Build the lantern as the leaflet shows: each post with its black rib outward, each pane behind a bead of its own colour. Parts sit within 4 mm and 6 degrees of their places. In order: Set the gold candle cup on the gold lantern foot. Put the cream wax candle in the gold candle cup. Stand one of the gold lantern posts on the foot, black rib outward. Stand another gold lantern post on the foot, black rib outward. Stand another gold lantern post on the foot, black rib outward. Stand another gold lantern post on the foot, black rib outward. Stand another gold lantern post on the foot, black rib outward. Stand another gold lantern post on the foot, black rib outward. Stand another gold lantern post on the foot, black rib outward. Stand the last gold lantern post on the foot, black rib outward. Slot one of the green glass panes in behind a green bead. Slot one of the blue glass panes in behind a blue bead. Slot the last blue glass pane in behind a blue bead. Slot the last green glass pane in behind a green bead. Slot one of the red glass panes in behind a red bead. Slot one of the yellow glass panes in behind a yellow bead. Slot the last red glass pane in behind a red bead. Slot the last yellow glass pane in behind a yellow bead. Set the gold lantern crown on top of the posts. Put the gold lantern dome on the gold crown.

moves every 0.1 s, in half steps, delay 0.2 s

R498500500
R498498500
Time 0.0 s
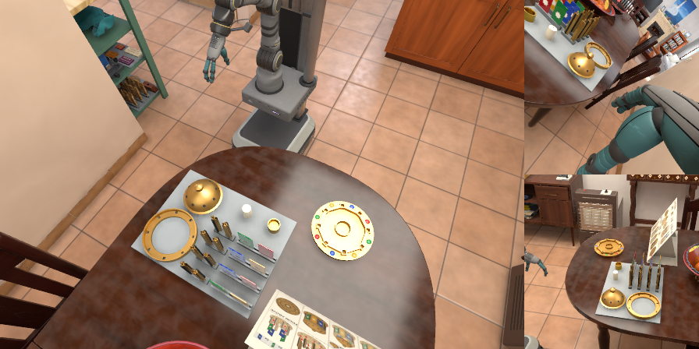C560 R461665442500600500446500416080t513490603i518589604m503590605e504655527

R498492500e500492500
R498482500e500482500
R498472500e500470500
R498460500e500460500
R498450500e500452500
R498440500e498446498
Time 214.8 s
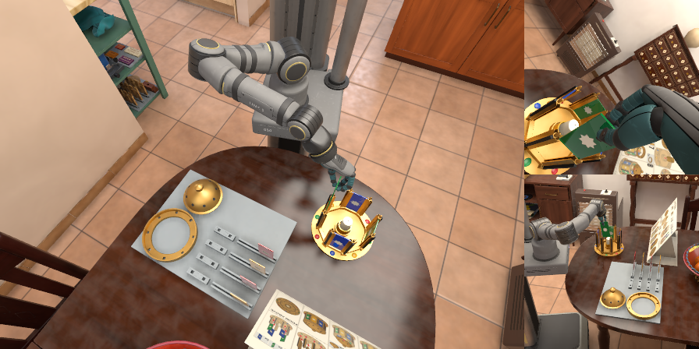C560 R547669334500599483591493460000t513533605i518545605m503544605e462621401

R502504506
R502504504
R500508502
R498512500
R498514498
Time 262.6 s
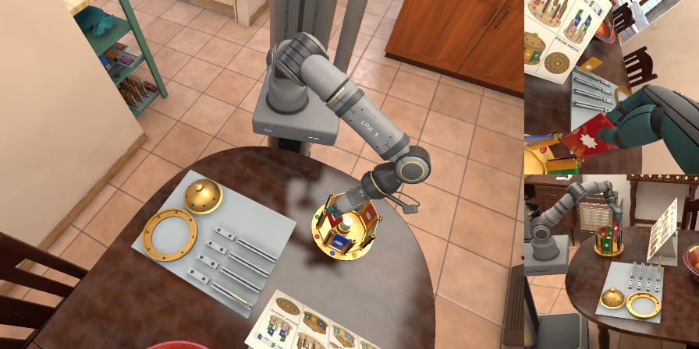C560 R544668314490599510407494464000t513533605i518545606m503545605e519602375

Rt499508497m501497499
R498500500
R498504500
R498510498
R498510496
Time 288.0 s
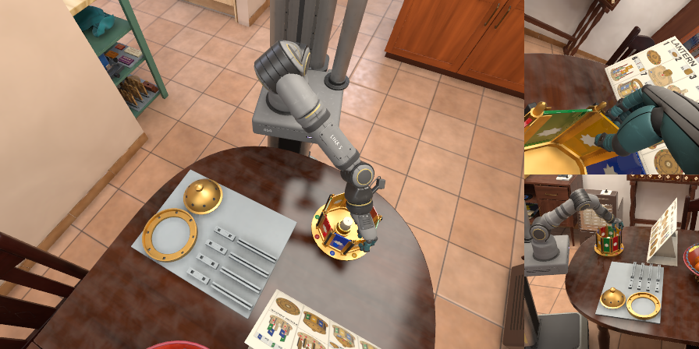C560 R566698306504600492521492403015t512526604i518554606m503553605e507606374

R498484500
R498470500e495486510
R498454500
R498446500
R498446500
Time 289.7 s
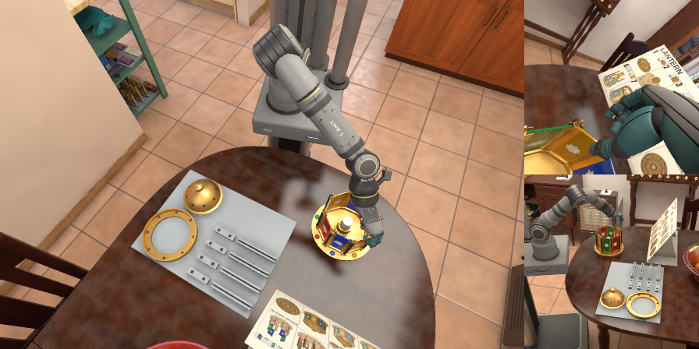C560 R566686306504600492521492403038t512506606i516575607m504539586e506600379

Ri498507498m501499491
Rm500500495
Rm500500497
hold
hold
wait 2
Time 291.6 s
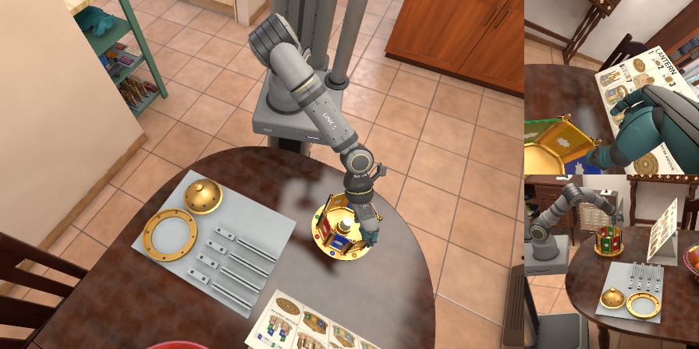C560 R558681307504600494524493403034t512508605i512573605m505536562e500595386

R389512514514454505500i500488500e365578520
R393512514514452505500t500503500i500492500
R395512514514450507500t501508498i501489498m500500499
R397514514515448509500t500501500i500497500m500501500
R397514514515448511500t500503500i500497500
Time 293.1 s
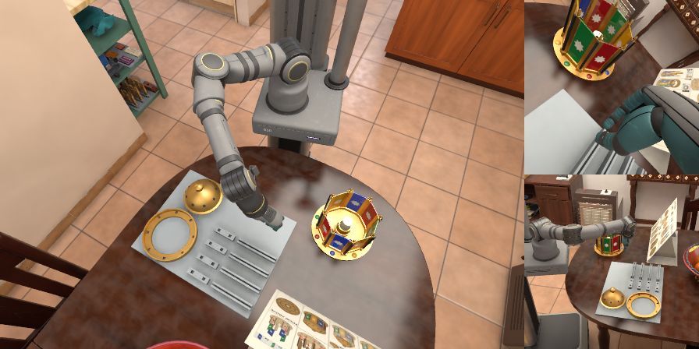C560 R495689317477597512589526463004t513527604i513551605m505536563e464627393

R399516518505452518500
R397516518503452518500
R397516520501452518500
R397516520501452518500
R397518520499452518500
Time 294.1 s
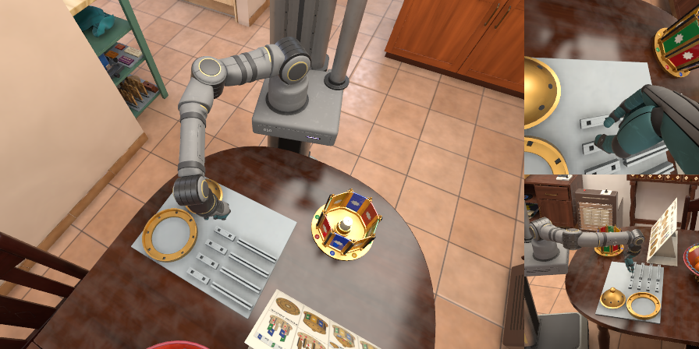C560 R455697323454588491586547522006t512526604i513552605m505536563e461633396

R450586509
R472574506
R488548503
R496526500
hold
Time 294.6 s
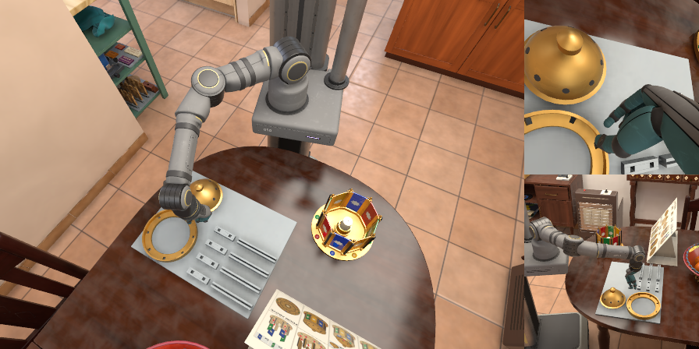C560 R442712326452587487582549529006t512526604i513552605m505536563e461640395

hold
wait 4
R502500500
hold
hold
hold
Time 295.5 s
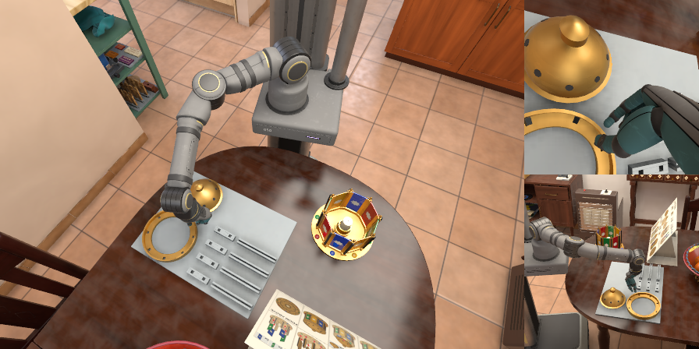C560 R442714325452587487582550529006t512526604i513552605m505536563e461641395

R498510500498500502500
R498520502
R496534502
R498538500
R498538500
R500532500
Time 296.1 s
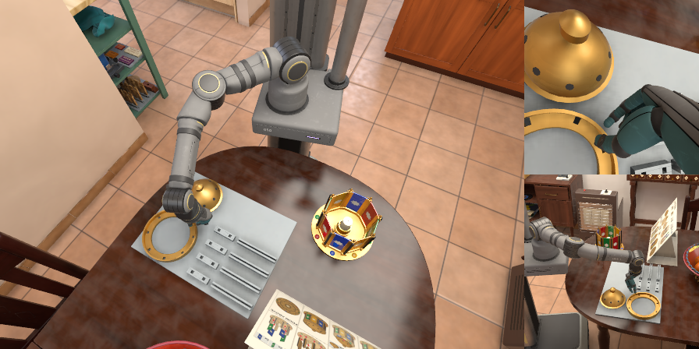C560 R441717326451586486581551529006t512526604i513552605m505536563e461642395

R500522500
hold
hold
Ri499502501
Ri499503501
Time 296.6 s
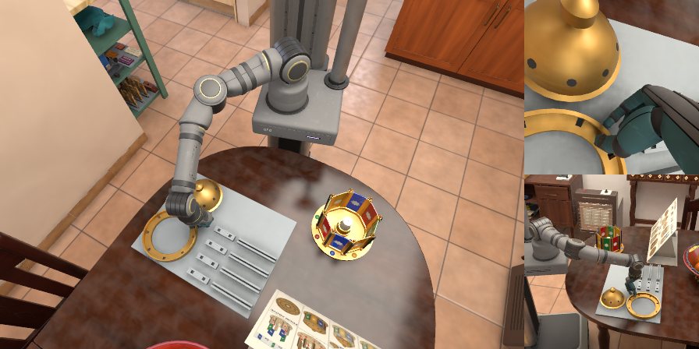C560 R441723326451586486581551529005t512526604i513550604m505536563e461645394

hold
Rt500502500i499501501
Rt500504500i500498501
Ri500498501
Rt500504500i500497500
Rt500504500i500502500
Rt500504500
Rt501505498i501494498
Rt502517493i503480492m500500498
Rt504528484i506469482m500500497
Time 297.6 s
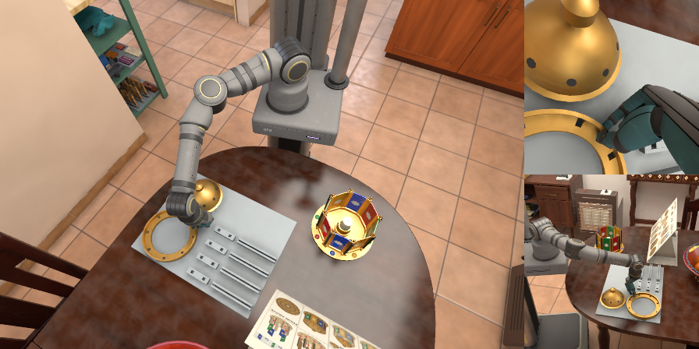C560 R441723326451586486581551529000t513531604i514548605m505536563e461645394

Rt505531482i507468479
Rt504532481m500500497
Rm500500497
Rt505532481
Ri507470480m500500497
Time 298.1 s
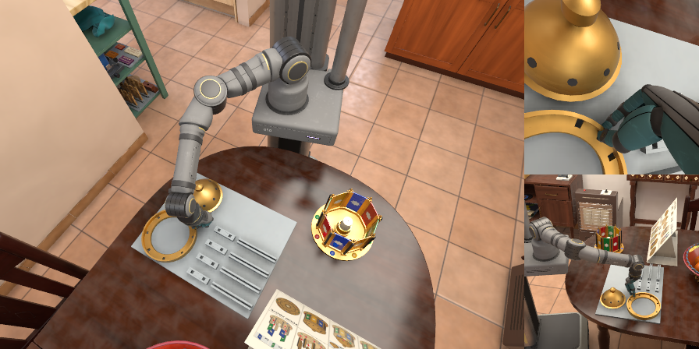C560 R441723326452586486582550529000t513532604i514544604m505537559e461645394

hold
hold
R502498500m500500498
R502492500
R500484500
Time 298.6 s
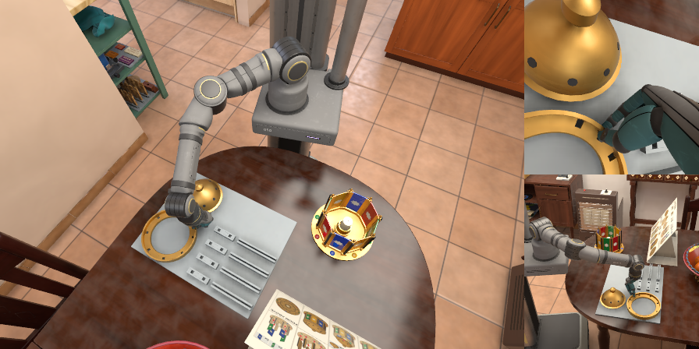C560 R441723326452587486582550529000t512533604i514544604m505537555e461645394

R500476500m500501498
R500470500e494488508
R500464500e494488508
R502454500
R506442500
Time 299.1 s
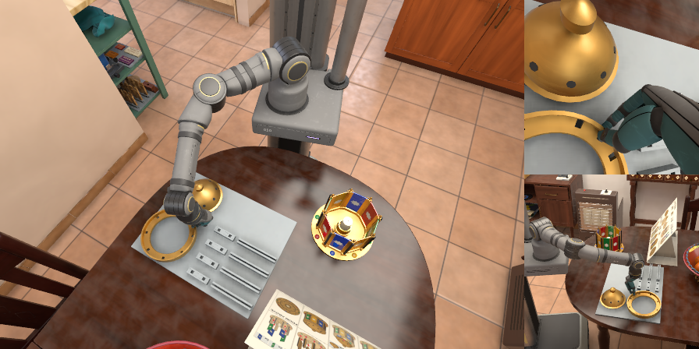C560 R441719326452587486582550529000t513533604i514544605m505538553e461643395

R512428499
R522420501
R536414502
R556416503
R572420502e501450516
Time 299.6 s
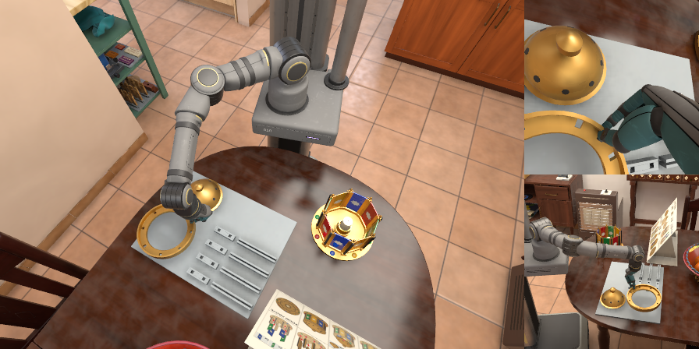C560 R444706326452587486582550529000t513533604i514544605m505538553e460636397

R594428503e503454514
R610436504e504462508
R624446503500500500500
R634458504
R642466504
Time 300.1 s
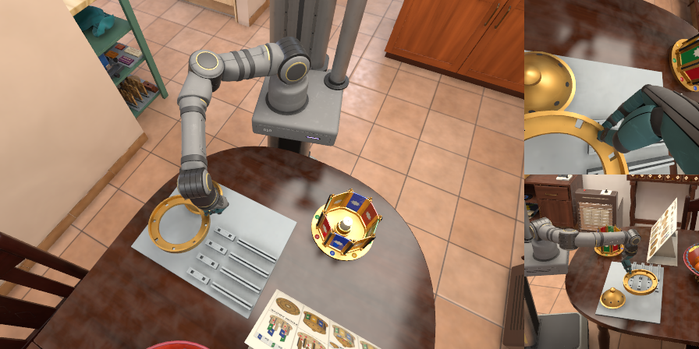C560 R462693326452586486582550529000t513533604i514544605m505538553e460628399

R644472504500500500500
R646474504500500498500e524478471
R647476506e526484464
R647476506500500498500
R645476506
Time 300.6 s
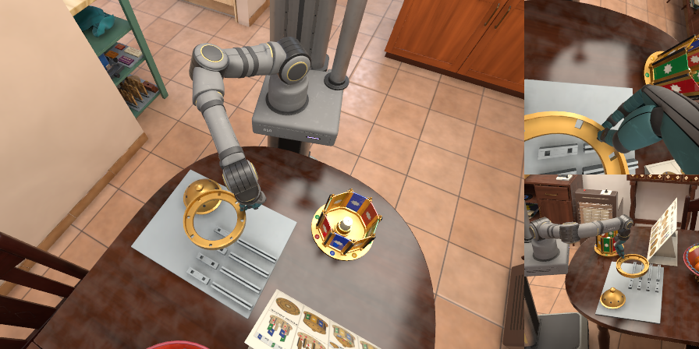C560 R489688327453587486582549529000t513533604i514544605m505538553e464622395

R644476504500500498500
R644476504e549486447
R644476504
R647476506
R647476506500500500500
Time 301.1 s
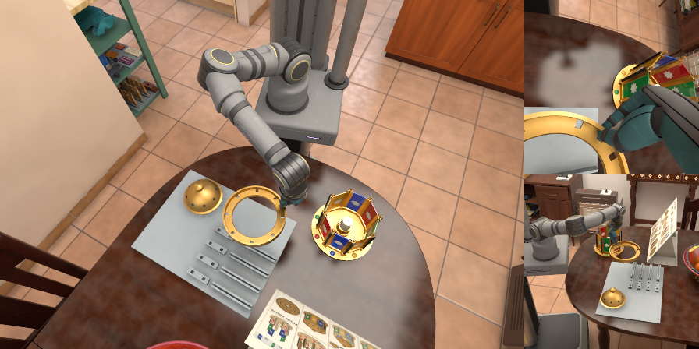C560 R517683327454588487583548529000t513533604i514544605m505538553e473619386

R645474506500500498500e575492442
R645474506
R643474506500500498500
R643476506
R639476506
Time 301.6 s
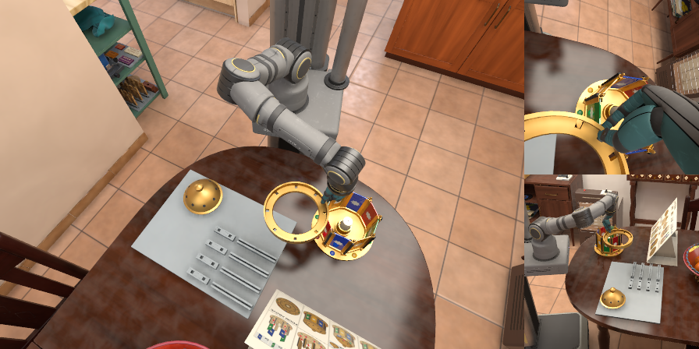C560 R546679328455588487584547529000t513533604i514544605m505538553e487617375

R628478505500500500500e594506463
R616480503
R600486504
R586494505
R570506504
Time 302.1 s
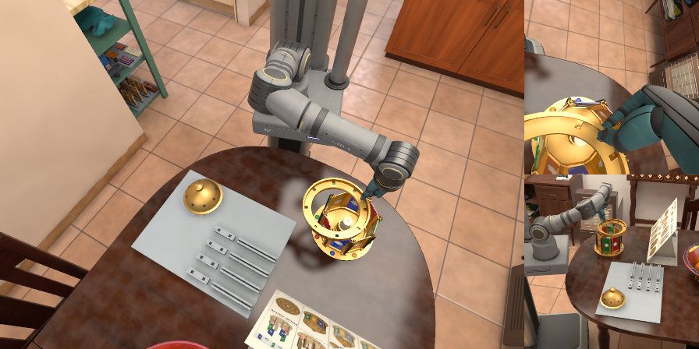C560 R570676329456589488584546529000t513533604i514544605m505538553e505618367

R554516503
R536526500498500500500
R522532501
R510526501
hold
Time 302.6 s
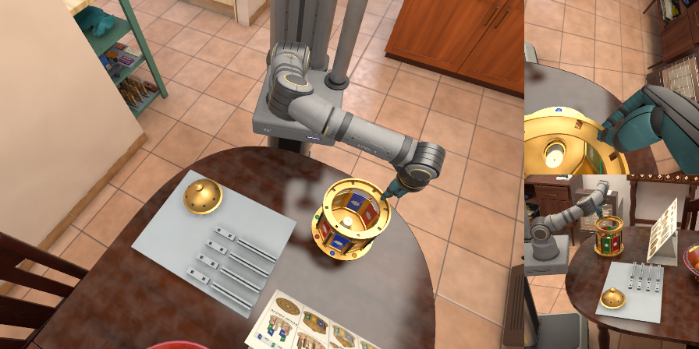C560 R581679329456589488584546529000t513533604i514544605m505538553e514620365

Rt506532480
hold
hold
hold
hold
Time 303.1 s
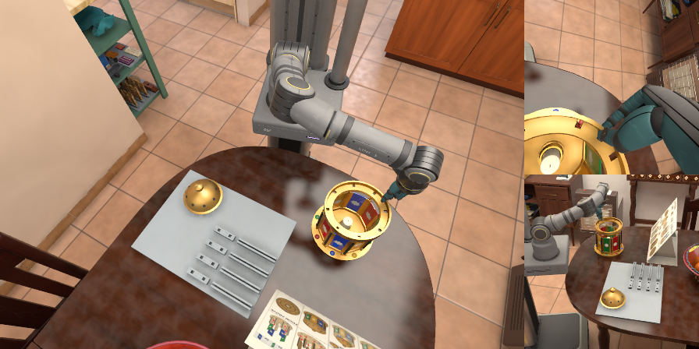C560 R582681329456589488584545529000t513533604i514544605m505538553e514621365

R496496500
R496496502
hold
hold
hold
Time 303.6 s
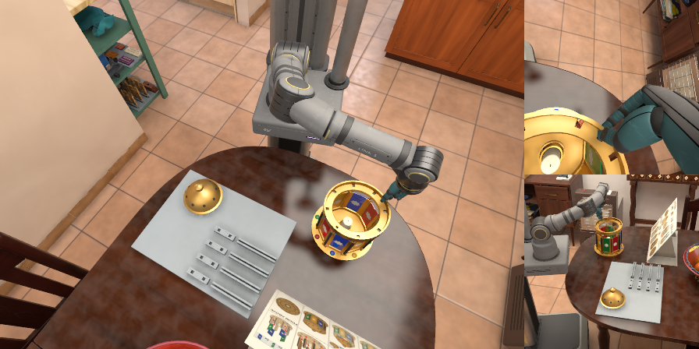C560 R582681329456589487584545529000t513533604i514544605m505538553e514621365

R498506500
R498516502
R498522502
R498520502
R496516500
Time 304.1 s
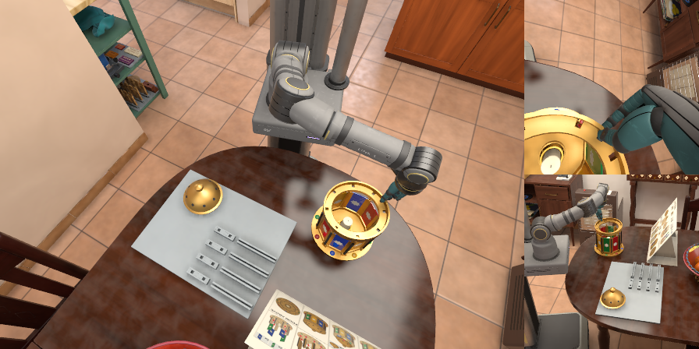C560 R582683329456589487584545529000t513533604i514544605m505538553e514622365

R496512500
R496510498
R498510498
hold
hold
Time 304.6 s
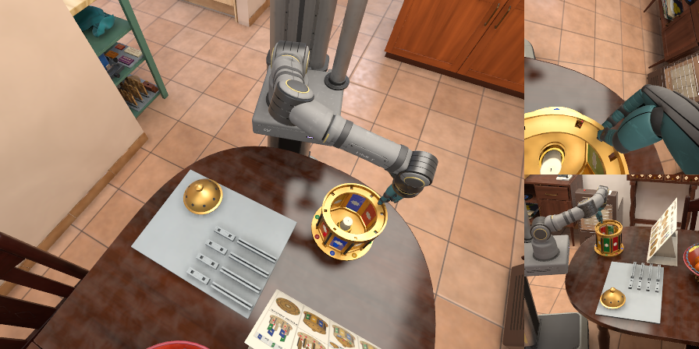C560 R581687329456589487584545529000t513533604i514544605m505538553e514623364

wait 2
R498500502
R498504502e502510496
R498508502e500512496
R498510500e498510498
R498510500
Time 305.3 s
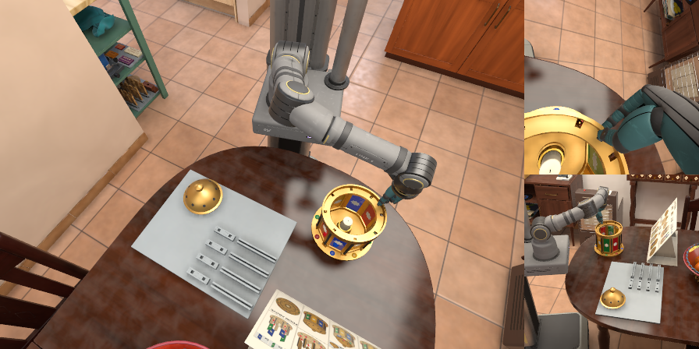C560 R581688329456589488584545529000t513533604i514544605m505538553e514624364

R498510500
hold
hold
hold
hold
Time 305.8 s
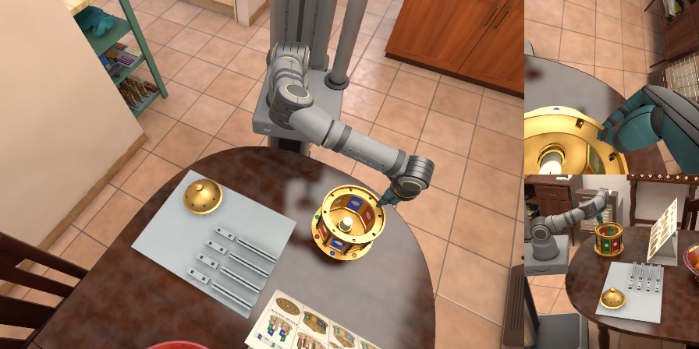C560 R581690329456589488584546529000t513533603i514544605m505538553e514625363

R498498500500500500500t503517492i503484492
Rt501500500i500499500
Rt500499500i500501500
Rt500499500i500502500
Rt500499499i500502499
Rt500498500i499502500
Rt500497500i499503500
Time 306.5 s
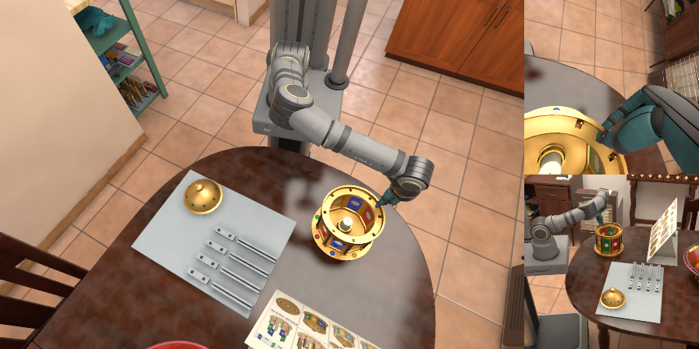C560 R581690329456589488584546529000t513530604i514547605m505538553e514625363

hold
R498490502i500502500m500500502
R498472502i500502500m500499504
R498458502t500499500i500502500m500498505
R498448500t500499501i499502501m500499505
R498456500m500500504
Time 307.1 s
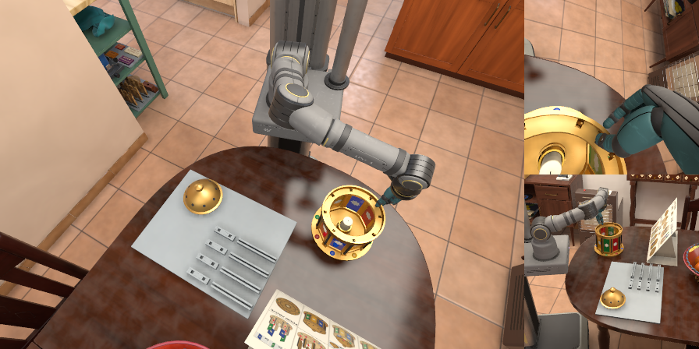C560 R581687329456589487584546529004t513527604i513551605m505537556e514624364

R498470500m500501503
Rm500500502
Rm500500502
hold
hold
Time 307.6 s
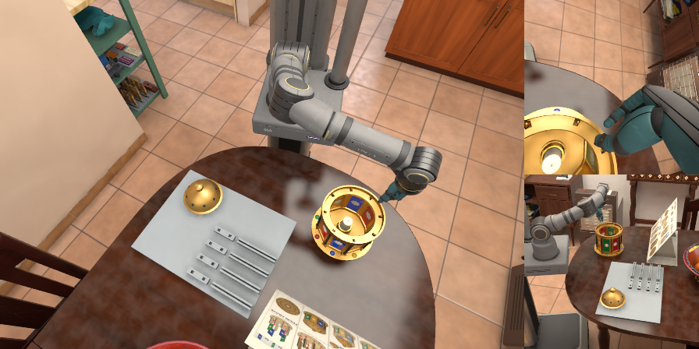C560 R581682329456589487584546529005t512526605i513552606m505536561e514621365

Rt500499500i500502500m500500501
Rt500491501i500511501m499501510
Rt500478501i501524501m498508527
Rt500469500i501529500m497532540
Rt500472497i504525497m498550532
Ri505515497m500539517
Rm501523502
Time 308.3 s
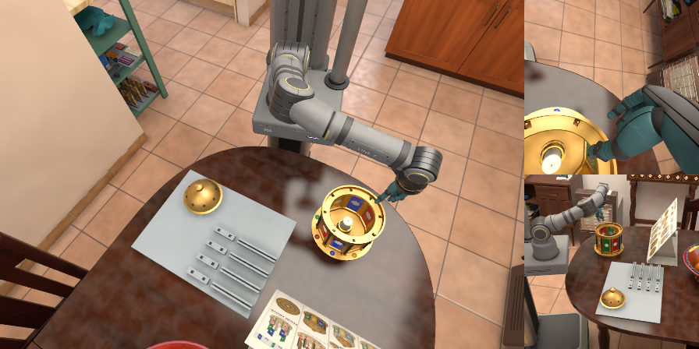C560 R581682329456589488584546529051t512502606i513578607m503553598e514621365

Rm501511499
Rt500499500i500501500
Rt502499500
Rt500499500
hold
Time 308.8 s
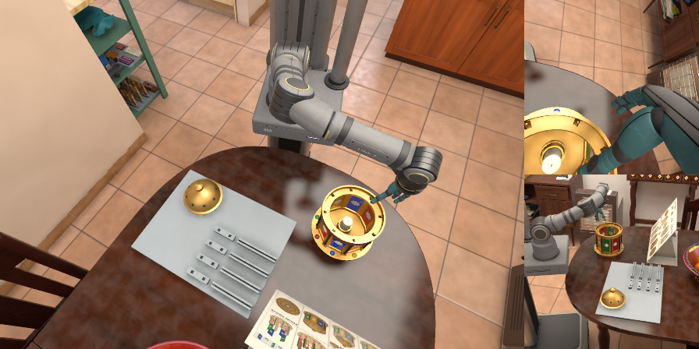C560 R581682329456589488584546529080t512490603i518589604m504589605e514621365

R498496500t499507501i500498501m500498500
R494480500t500513501i500493501m500492500
R486458501t500515501i500488501m500488500
R460442506500502500500t500512500i500488500m500488500
R431438512500504498500t500505500i500489500m500488500e435468522
R397456518502514496500t500506500i500496500m500495500e400470534
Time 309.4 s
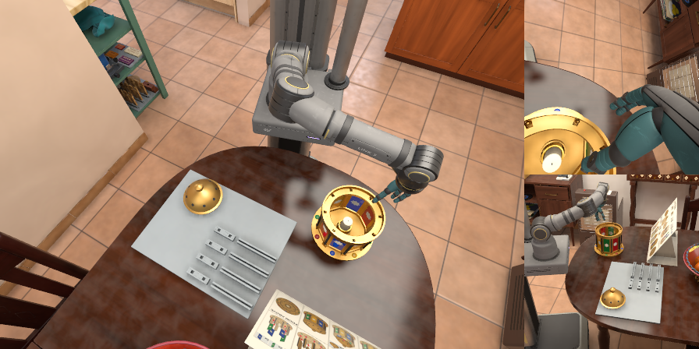C560 R581679329456589487584546529064t513503605i518579606m504580605e513619366

R373478521502524492500t500504500i500495500m500495500e376476545
R365500522503536490500t500505500i500498500m500499500e369482558
R365510522503544488500t501515498i500491499m500495499e372488567
R369516522503548486500t500501500i500499500m500499500e380494575
R371516521501548486500t500497500i500499500m500498500e387496585
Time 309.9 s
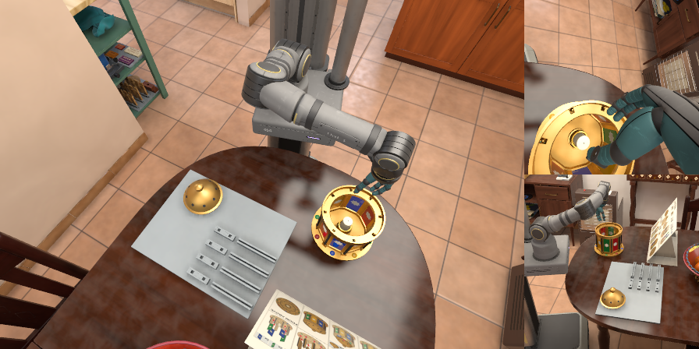C560 R561673333459591493589542518047t513511605i517570605m504571605e491614374

R371518521499548486500i500502500e395500594
R373518521499548486500e406504600
R373518521499548486500e414506607
R373518521497550486500e424510611
R373516521497550486500
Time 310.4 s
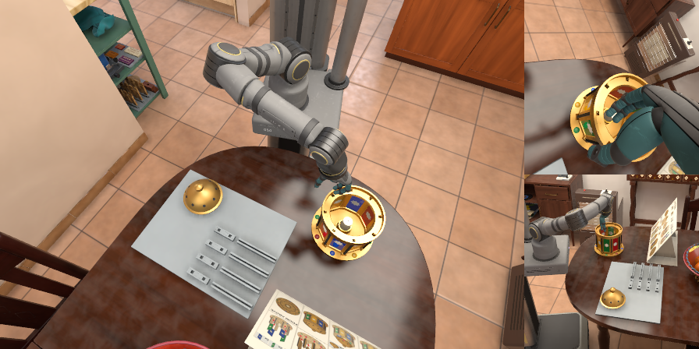C560 R536676337468594505594533488045t513511604i517568605m504569605e470614392

R371518521495550486500
R371518521495548486500
R373518521493548488500
R373518521493548488500e472522612
R373518523491548488500e480526609
